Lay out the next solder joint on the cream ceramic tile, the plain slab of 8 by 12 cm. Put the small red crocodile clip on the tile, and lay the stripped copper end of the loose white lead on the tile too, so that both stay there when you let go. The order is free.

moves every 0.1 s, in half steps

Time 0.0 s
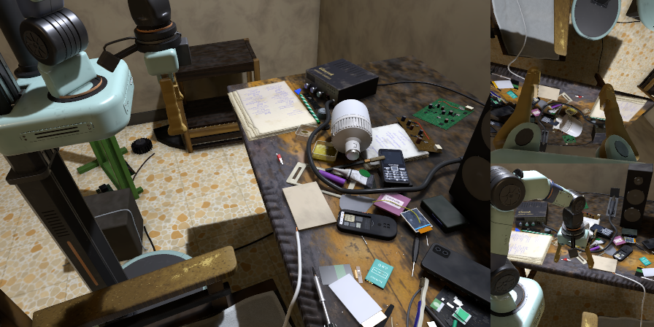C540 R461583382500600500481500598100e421498401

hold
R500504500
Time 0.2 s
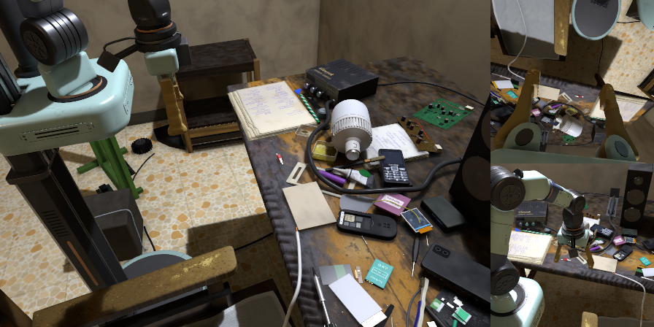C540 R461583382500600500481500598100e421498401

R500514500e500516500
R500530500e498532501
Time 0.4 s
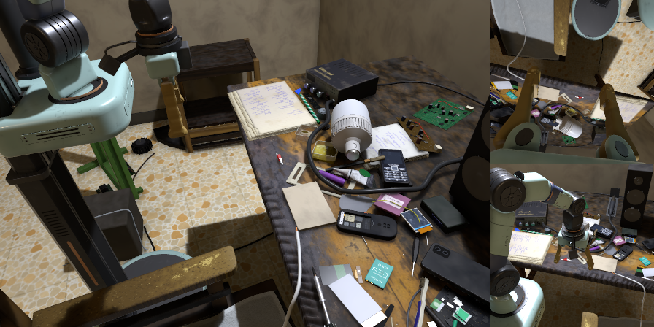C540 R461585382500600500481500598100e422499401

R500544500e500544500
R500552500e504546498
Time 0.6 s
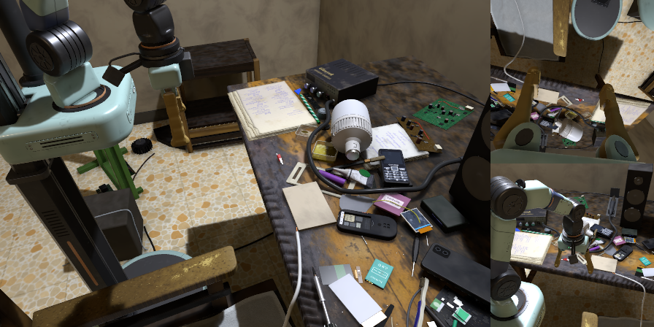C540 R461590382500600500481500598100e422504401

R500554500e505546497
R500548500e502544499
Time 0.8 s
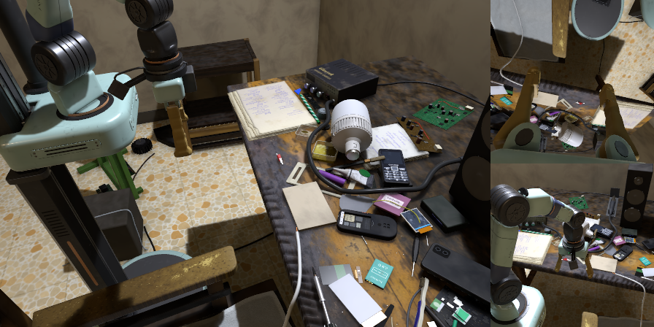C540 R461596382500600500481500598100e422509401

R500542500e500542500
R500540500e498542501
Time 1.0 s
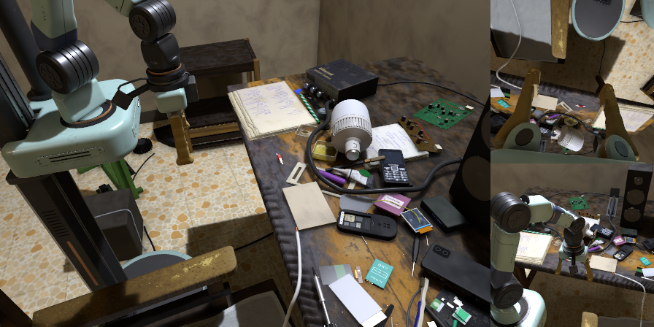C540 R461599382500600500481500598100e422513401

R500542500e500542500
R500542500e500542500
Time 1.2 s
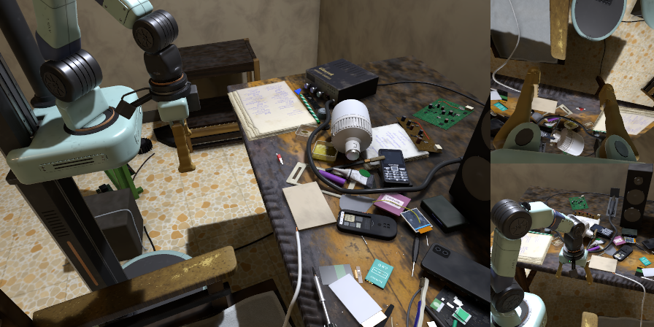C540 R461605382500600500481500598100e422518401

R500540500e500542500
R500540500e498542501
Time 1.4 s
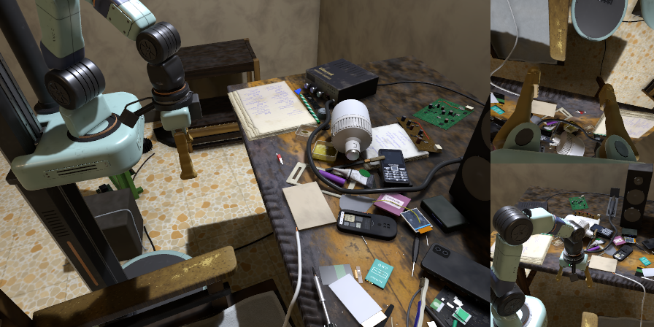C540 R461609382500600500481500598100e422522401

R500532500e495542503
R500520500e495532503
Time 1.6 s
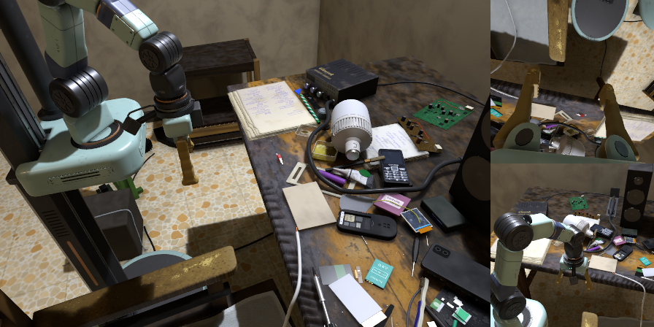C540 R461612382500600500481500598100e422527401

hold
hold
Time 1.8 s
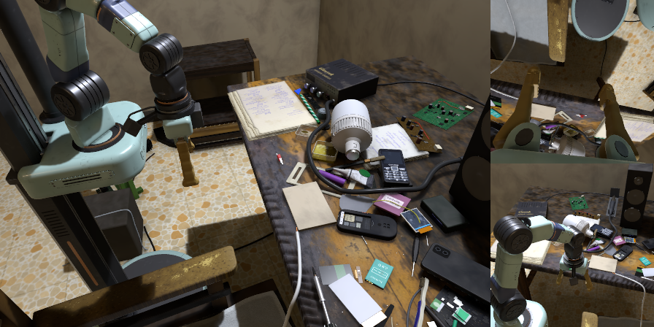C540 R461612382500600500481500598100e421529401

hold
hold
hold
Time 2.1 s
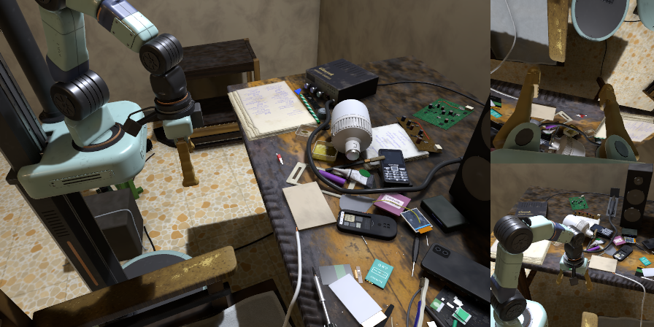C540 R461613382500600500481500598100e421528401

R513502494497494499460
R528504484493484499460
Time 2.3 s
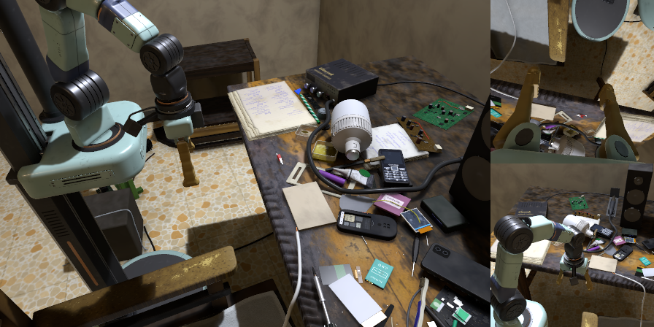C540 R462613382500600500480500598100e422529401

R550508471485466501460
R569510459478450500500
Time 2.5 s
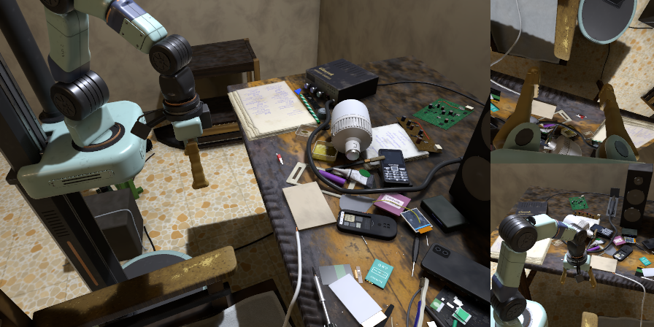C540 R467613379500600495469505595094e426530400

R578510454472440503460
R580508454469434504460
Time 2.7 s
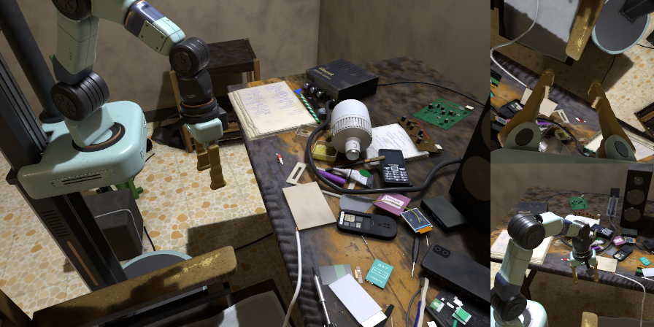C540 R475615374501599486449513585060e432533399

R578508454466432508460
R574508456466432512460
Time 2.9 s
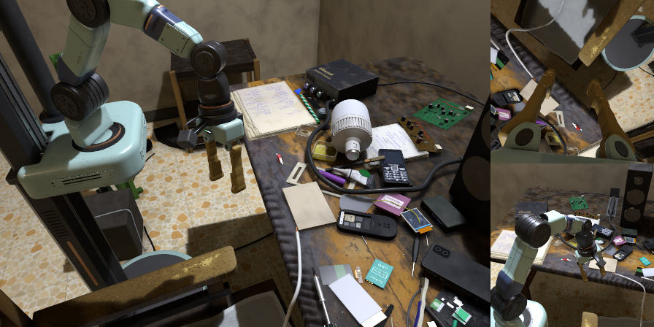C540 R483615370502597475430520568046e438536399

R574510456466432517471
R574510456465434520500
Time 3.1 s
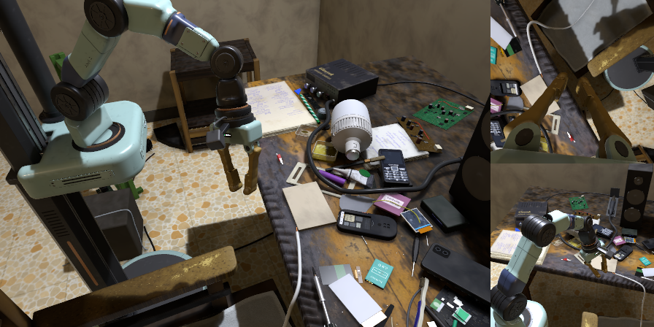C540 R491617365504593464414521547017e443541398

R578514454462434523500
R581520455464436527500
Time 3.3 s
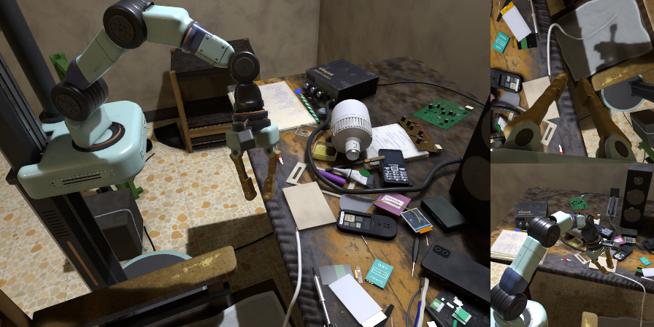C540 R498618361505588454404518523017e449547399

R581532455467444528500
R573544459470452524500
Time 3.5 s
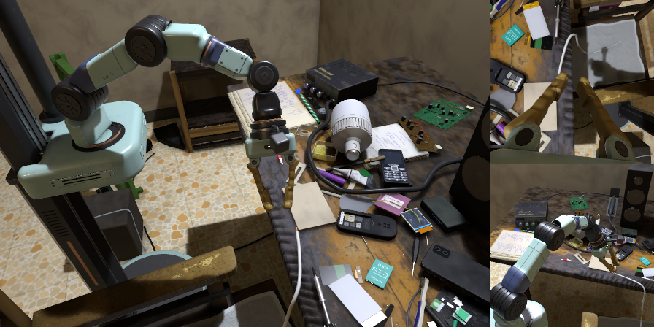C540 R507621356506583445400508501017e455556398

R548550471480470514500
R524548486491488504500
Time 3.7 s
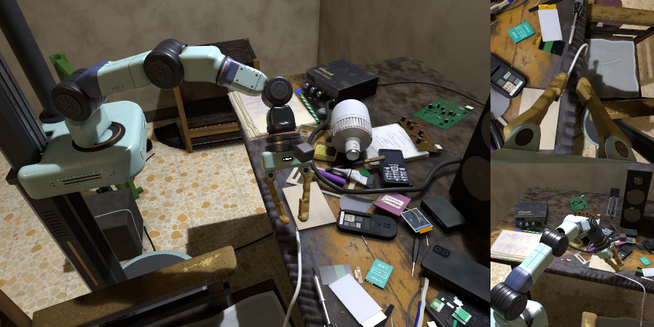C540 R512627353508579439401501489017e459566398

R509532496
R504516498
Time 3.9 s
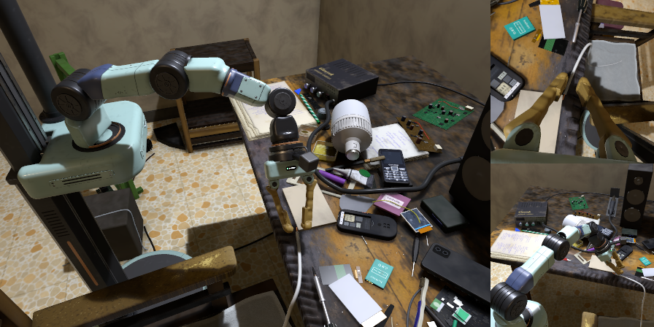C540 R513630352508579439401501488017e460570398

hold
R500502500
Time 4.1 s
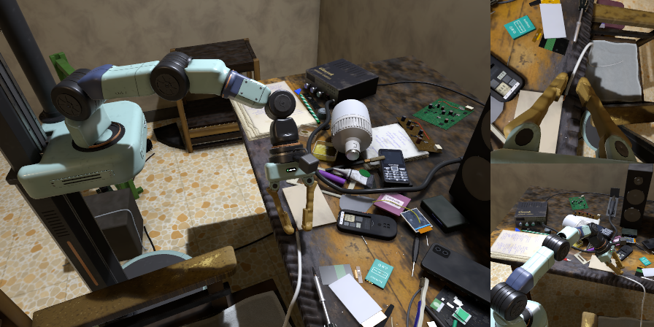C540 R513631352509578439401501488017e460570398

hold
hold
R500510500
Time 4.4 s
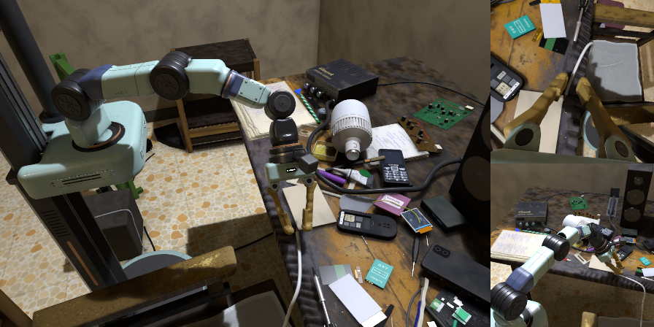C540 R513631352509578439401501488017e460570398

R500520500
R502526499
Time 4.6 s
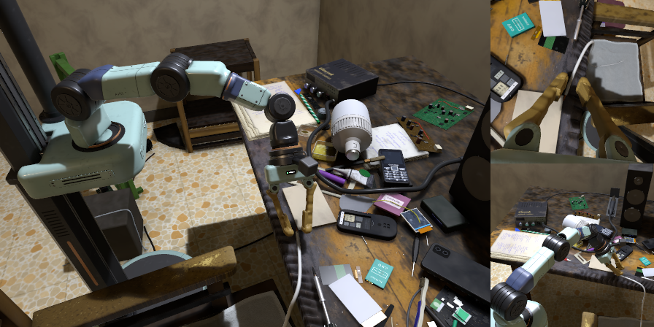C540 R513633352509578439401501488017e460571398

R502526499
R500524500
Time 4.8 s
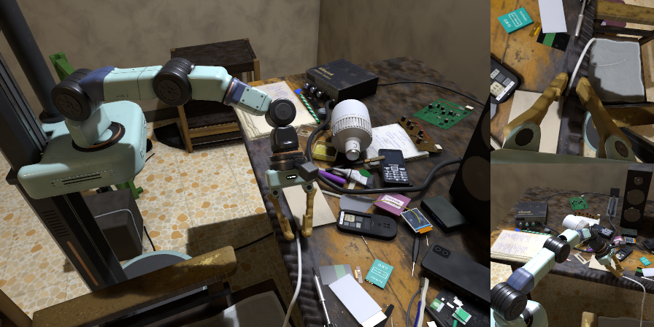C540 R513636352509578439401501488017e461574398

R500518500
hold
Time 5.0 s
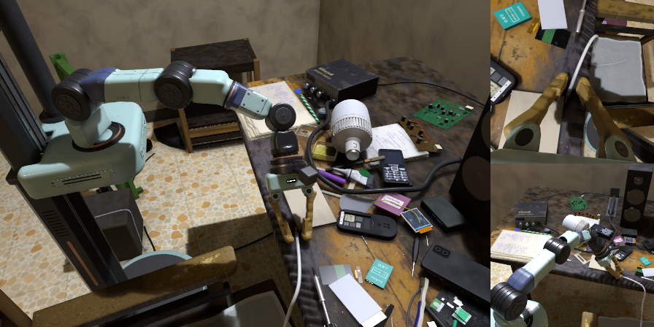C540 R513638352509578439401501488017e461575398

hold
R500502500500500500490
hold
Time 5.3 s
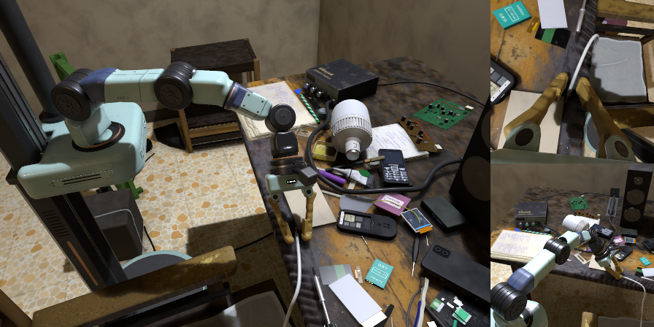C540 R513638352509578438401502488017e461575398

hold
hold
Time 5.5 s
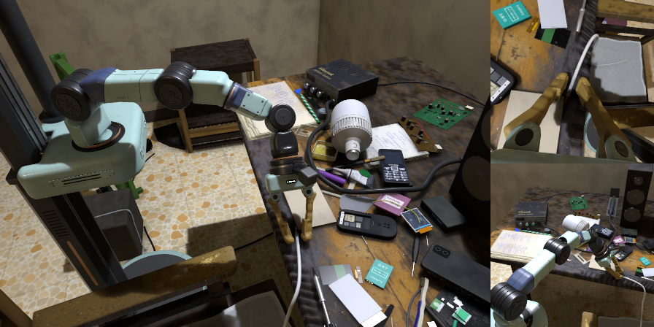C540 R513638352509578439401501488009e461575398

hold
hold
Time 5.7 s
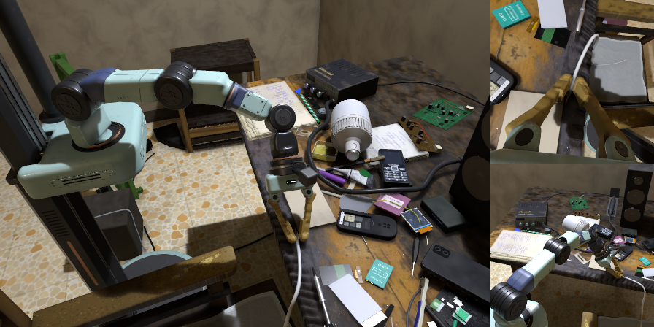C540 R513638352509578439401502488005e461575398

R500498500
R500484500
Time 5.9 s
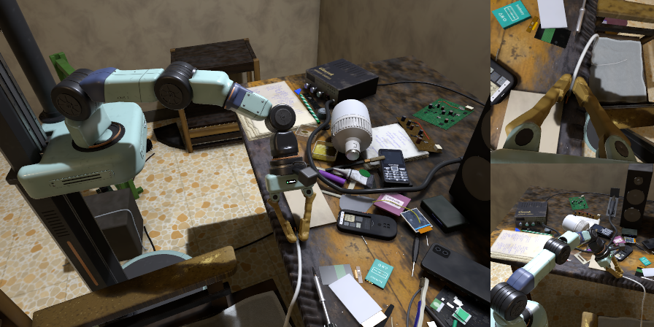C540 R513638352509578439401501488004e461575398

R500470500
R500462500
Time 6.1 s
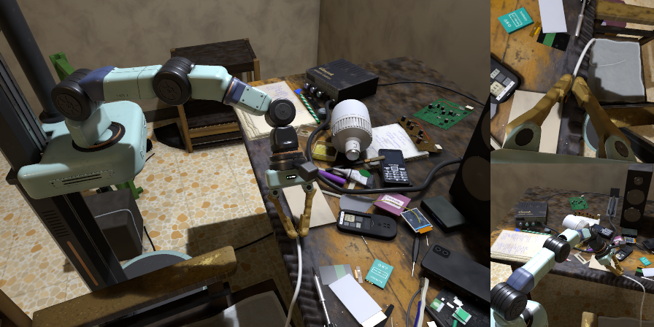C540 R513635352509578439401502488003e461573398

R500464500
R500478500
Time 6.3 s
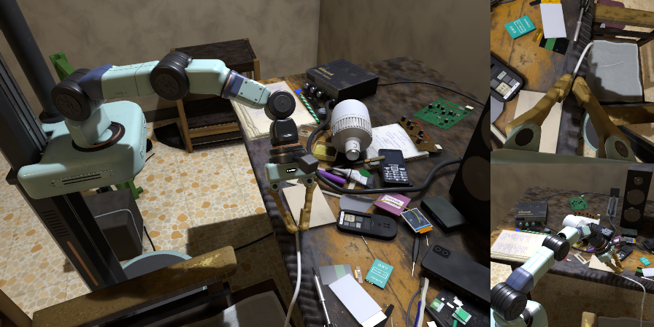C540 R513631352509578439401502488003e460570398

hold
hold
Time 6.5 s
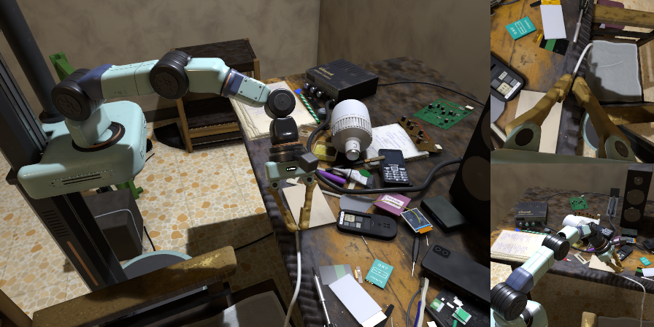C540 R513630352509578439401502488003e460570398

hold
hold
R500500500500500500513
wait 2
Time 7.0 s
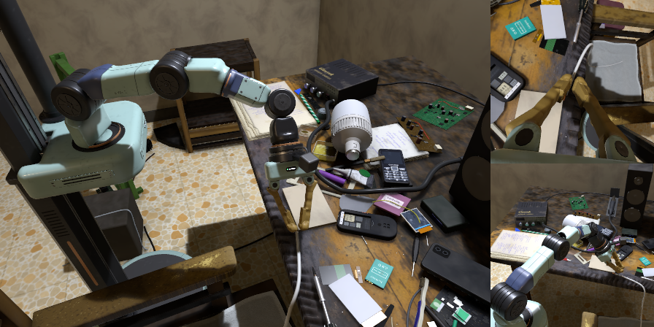C540 R513630352509578439401501488003e460570398

hold
hold
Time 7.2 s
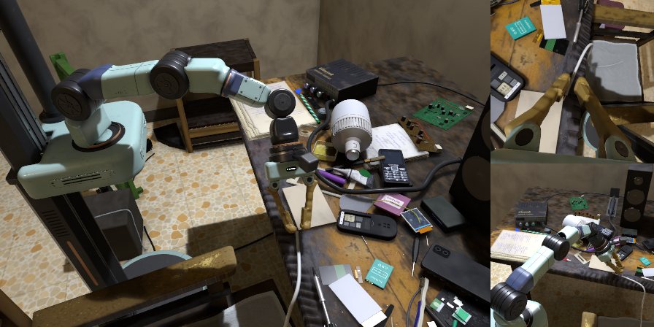C540 R513630352509578439401501488010e460570398

hold
hold
R500508500
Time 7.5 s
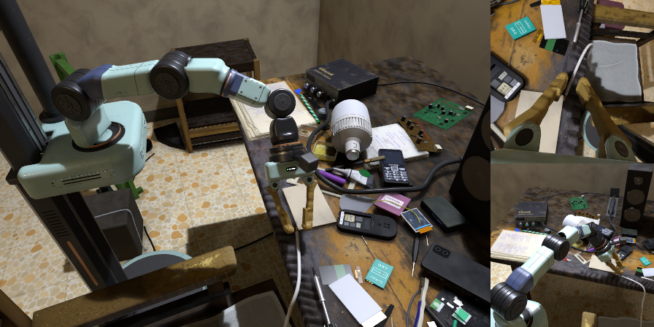C540 R513630352509578439401501488016e460570398

R500520500
R500528500
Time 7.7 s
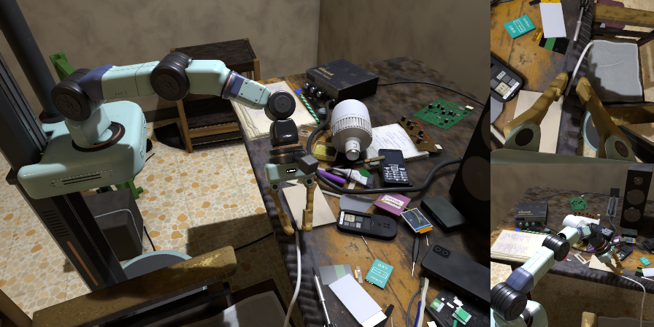C540 R513632352509578439401502488016e460571398

R500532500
R500528500
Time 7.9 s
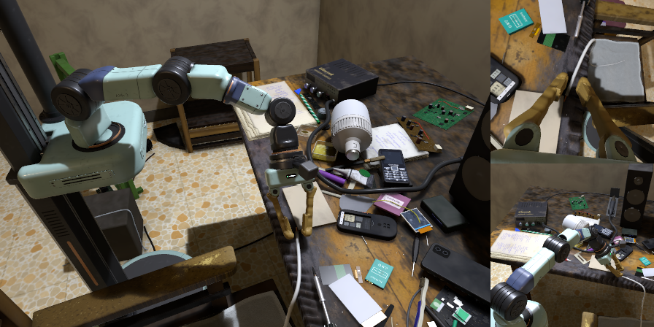C540 R513635352509578439401501488016e461573398

R499522498500502500500
R499512498
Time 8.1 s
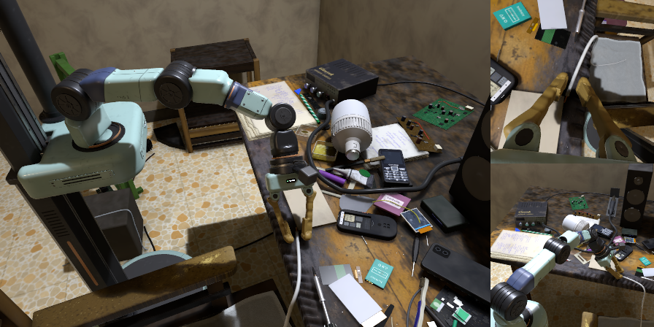C540 R513638352508578438401501488016e461575398

R500504500500500500500
R500504500
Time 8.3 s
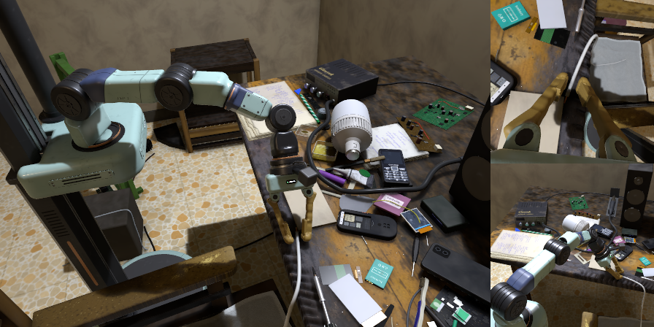C540 R513638352508578438401502489016e461576398

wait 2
R500504500500500500492
R500504500500500500492
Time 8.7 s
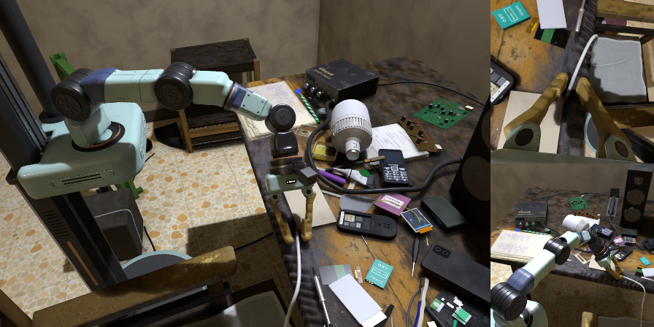C540 R513638352509578438401502488016e461576398

R500504500501500502490
hold
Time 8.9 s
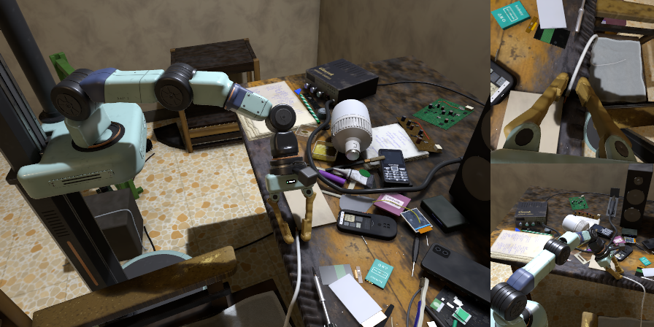C540 R513638352508578438401501488008e461576398

hold
hold
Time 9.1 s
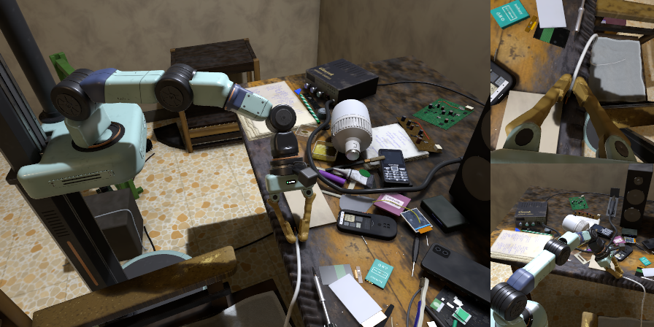C540 R513638352508578438401501489004e461576398

hold
R500502500500500500497
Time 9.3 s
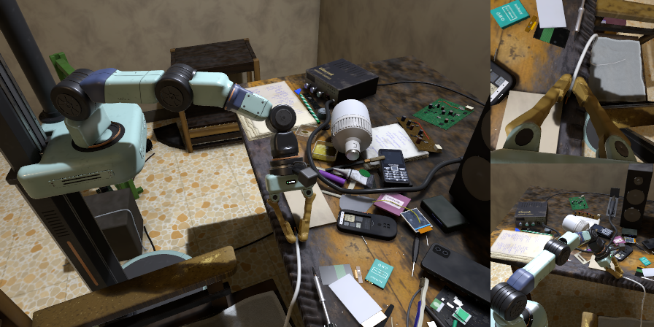C540 R513638352508578438401501489004e461576398

hold
hold
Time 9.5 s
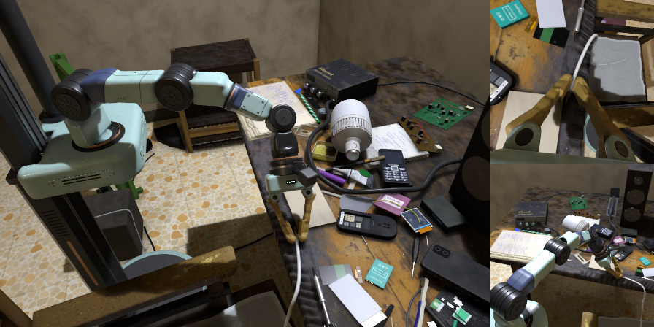C540 R513638352508578438401501489004e461576398

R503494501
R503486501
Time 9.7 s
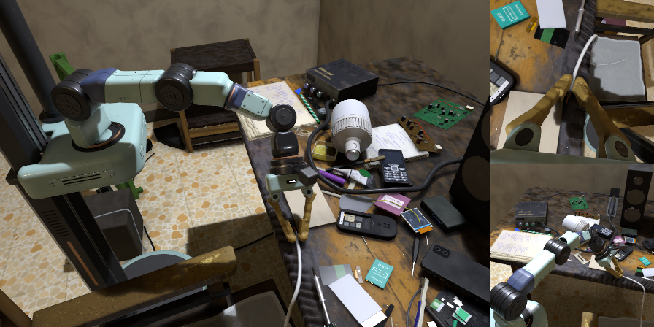C540 R513638352508578438401501488004e461576398

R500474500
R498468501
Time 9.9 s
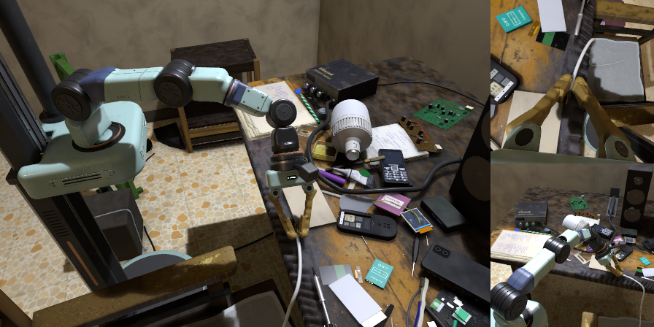C540 R513635352508578438401501488004e461574398

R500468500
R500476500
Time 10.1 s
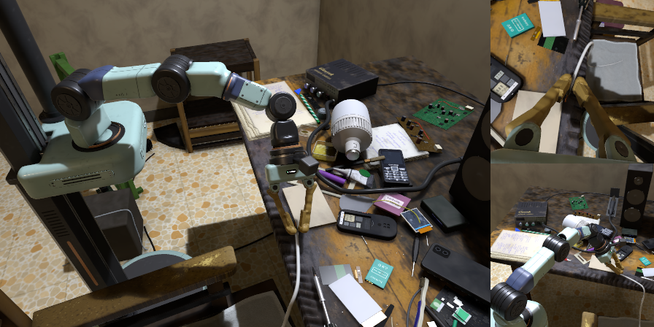C540 R513632352508578438401501488005e461572398

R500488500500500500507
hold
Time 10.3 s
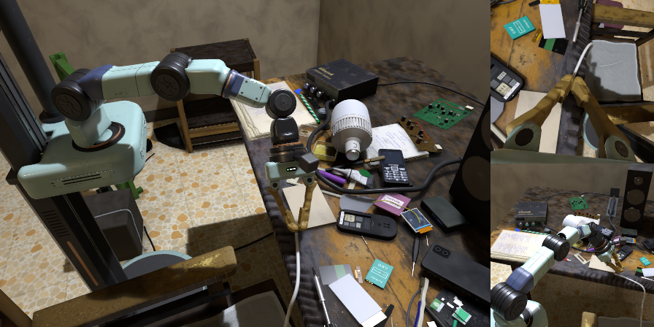C540 R513631352508578438401501488000e460571398

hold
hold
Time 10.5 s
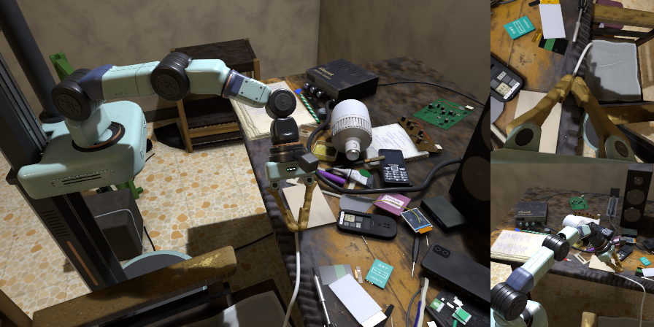C540 R513631352508578438401501488000e460571398

hold
hold
hold
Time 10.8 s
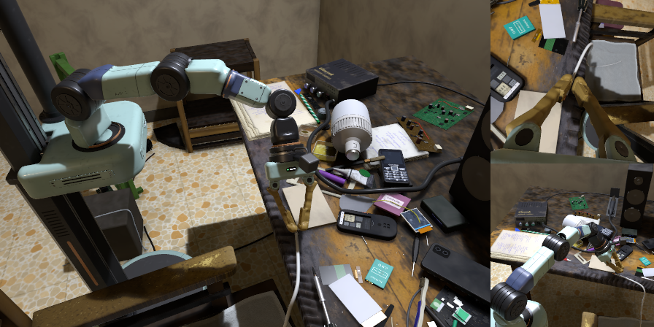C540 R513631352508578438401501488002e460571398

R499502485496500500514
R497506472492498497500
